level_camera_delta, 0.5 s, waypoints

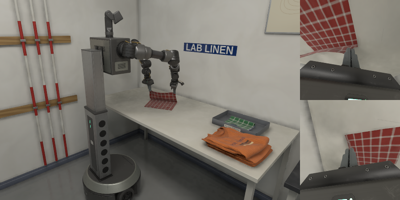R 253 601 2010, 7 93 37, -31 37 -88, 2. L 5 603 2093, 19 97 15, -70 3 71, 1. Base. Camera 736, 0 32 95, 100 -1 0

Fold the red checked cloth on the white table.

R496515484502500499498 L495515484502508503499 B500500500
